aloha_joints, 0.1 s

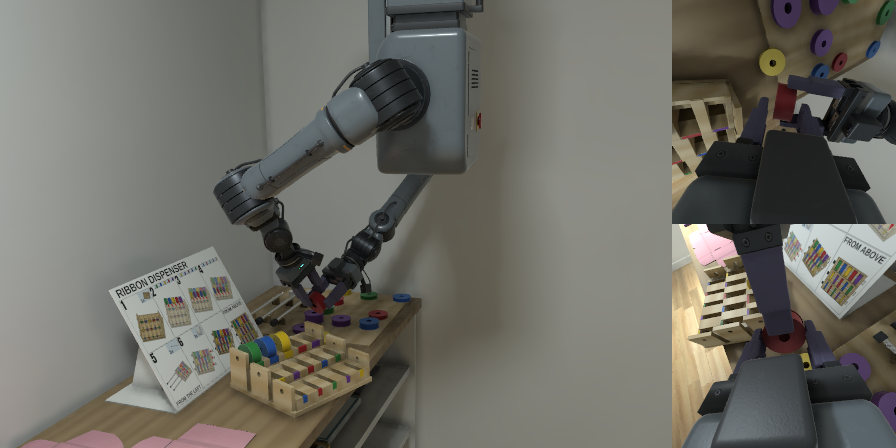R joints 3 65 -64 107 -1 9 31, 319 -183 136, 41 74 -53, 88 -48 0, 56. L joints 57 3 -95 76 -55 -4 125, 331 -160 156, -26 -46 -85, -41 -75 53, 44. Torso joints 760. Base. Camera -230 1409 677, 29 -94 -20, -96 -29 -3
[1.002, 0.053, -1.654, 1.319, -0.955, -0.074, 2.180, 0.46, 0.060, 1.130, -1.116, 1.863, -0.021, 0.160, 0.543, 0.60, 0.760, 0.000, 0.000, 0.000]

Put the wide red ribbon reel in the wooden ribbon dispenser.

[0.996, 0.044, -1.658, 1.305, -0.948, -0.076, 2.173, 0.46, 0.060, 1.130, -1.116, 1.863, -0.020, 0.161, 0.543, 0.50, 0.760, 0.000, 0.000, 0.000]
